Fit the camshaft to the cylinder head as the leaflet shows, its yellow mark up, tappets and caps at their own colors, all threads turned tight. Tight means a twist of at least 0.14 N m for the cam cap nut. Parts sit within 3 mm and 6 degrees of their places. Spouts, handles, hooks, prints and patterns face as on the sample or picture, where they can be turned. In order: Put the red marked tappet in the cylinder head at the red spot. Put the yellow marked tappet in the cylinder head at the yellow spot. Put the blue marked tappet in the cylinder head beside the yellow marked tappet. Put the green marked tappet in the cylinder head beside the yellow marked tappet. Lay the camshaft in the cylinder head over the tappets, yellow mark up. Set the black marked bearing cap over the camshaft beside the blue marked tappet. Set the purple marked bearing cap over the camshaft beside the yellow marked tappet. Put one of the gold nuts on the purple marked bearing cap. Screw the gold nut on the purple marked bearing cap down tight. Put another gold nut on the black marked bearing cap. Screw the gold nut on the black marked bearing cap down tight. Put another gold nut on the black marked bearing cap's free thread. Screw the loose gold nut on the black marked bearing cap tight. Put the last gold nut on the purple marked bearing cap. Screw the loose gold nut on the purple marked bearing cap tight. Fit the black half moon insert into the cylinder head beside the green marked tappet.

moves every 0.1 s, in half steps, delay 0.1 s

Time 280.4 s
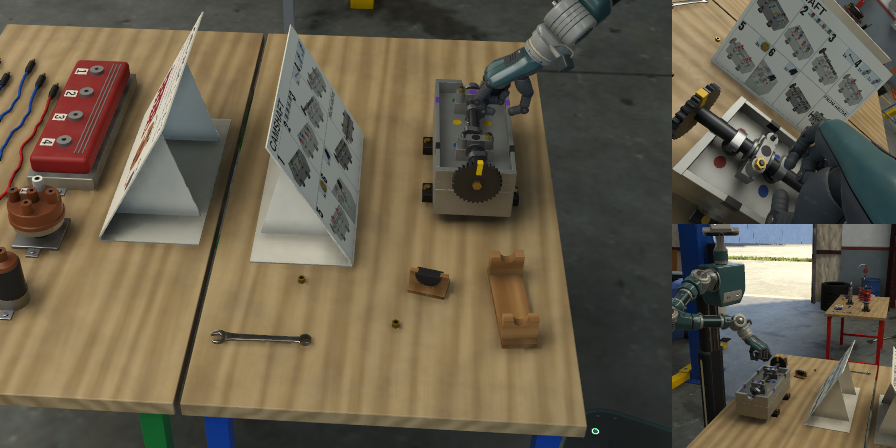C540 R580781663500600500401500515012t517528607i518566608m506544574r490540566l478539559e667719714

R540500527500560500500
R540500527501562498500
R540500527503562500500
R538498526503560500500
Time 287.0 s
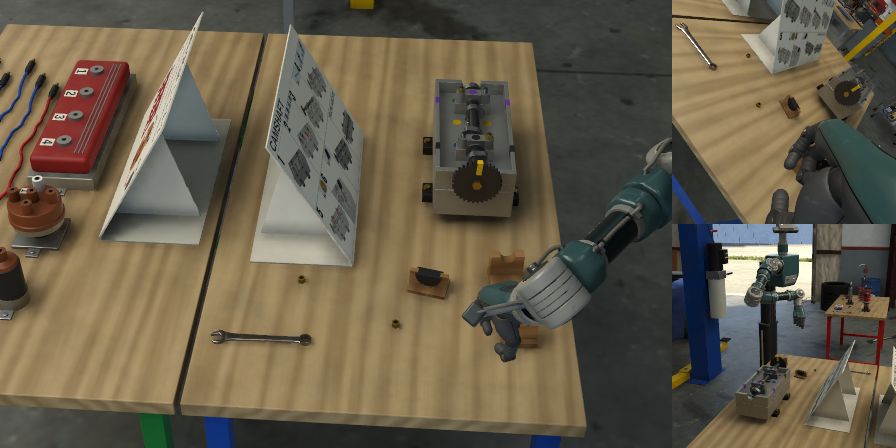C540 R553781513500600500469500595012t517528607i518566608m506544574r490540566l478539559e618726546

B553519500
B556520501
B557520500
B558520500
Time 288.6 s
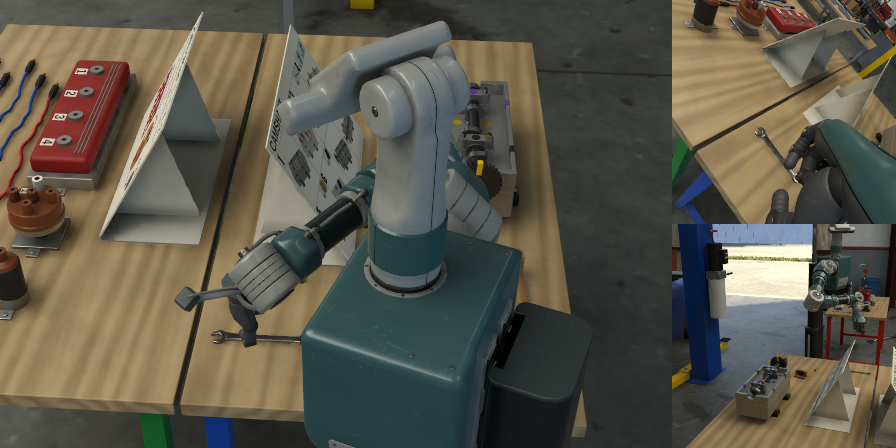C540 R462781520500600500469500595012t517528607i518566608m506544574r490540566l478539559e529726553

B517506500
B512504500
hold
hold
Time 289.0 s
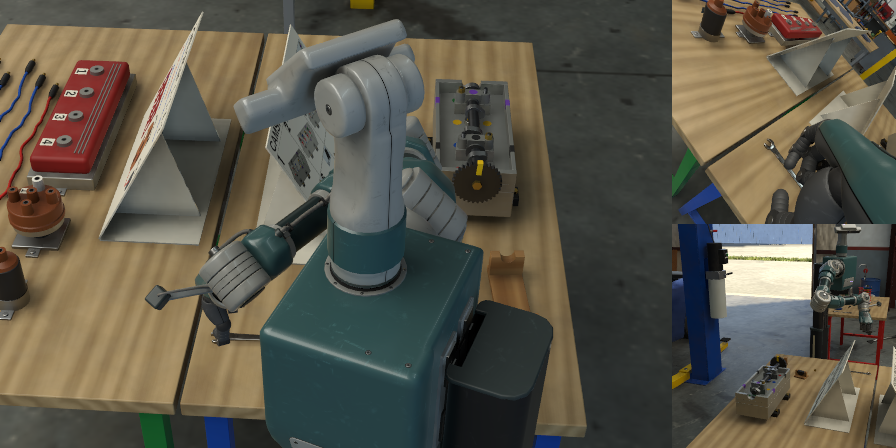C540 R455781521500600500469500595012t517528607i518566608m506544574r490540566l478539559e524726553

hold
hold
hold
hold
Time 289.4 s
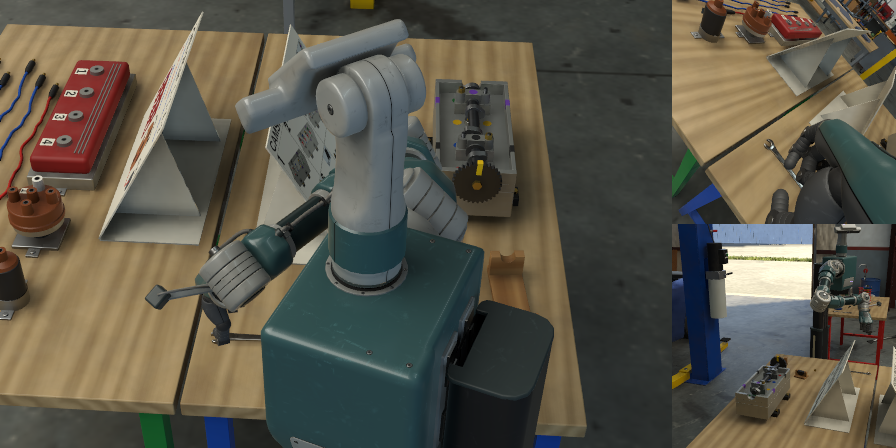C540 R456781521500600500469500595012t517528607i518566608m506544574r490540566l478539559e524726553

hold
hold
hold
R505502507500506500500
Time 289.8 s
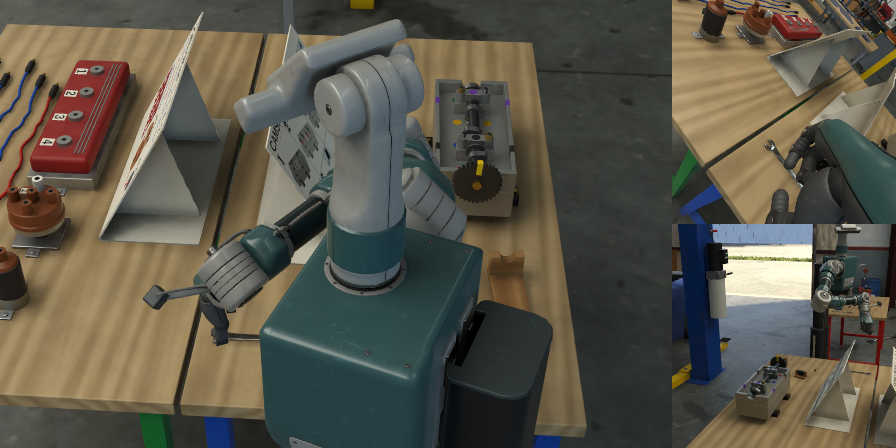C540 R455781521500600500469500595012t517528607i518566608m506544574r490540566l478539559e524726553

R509506518500512500500
R515512535500522500500
R521516553500534500500
R530522574502546501500
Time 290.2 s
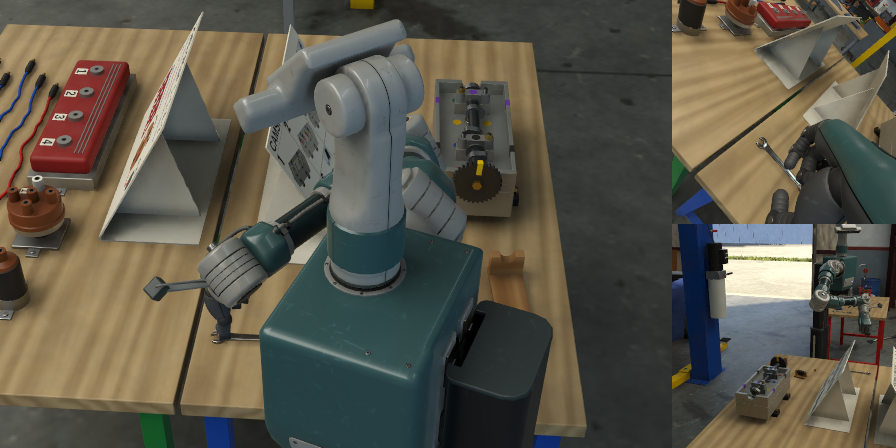C540 R458784528500600499485500599012t517528607i518566608m506544574r490540566l478539559e527724554

R536528589502554501500
R538530596500558500500
R537530597500558500500
R538530596500558500500e517480504
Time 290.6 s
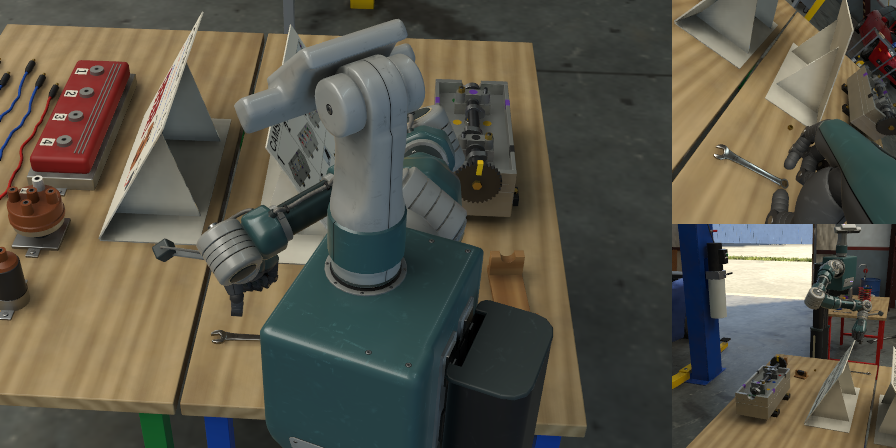C540 R465790548500600499525501597012t517528607i518566608m506544574r490540566l478539559e533721555

R540530597503558500500e512484504
R540530597503560500500
R538530598500560500500
R538528598500558500500
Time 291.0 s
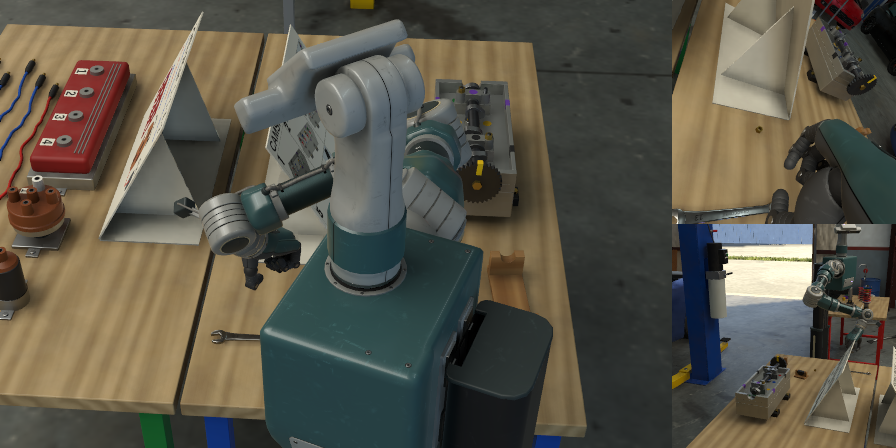C540 R474797570500600500564500577012t517528607i518566608m506544574r490540566l478539559e535719555

R538530596502558501500
R537530594502558501500
R535532590500556500500
R527538571501542498500
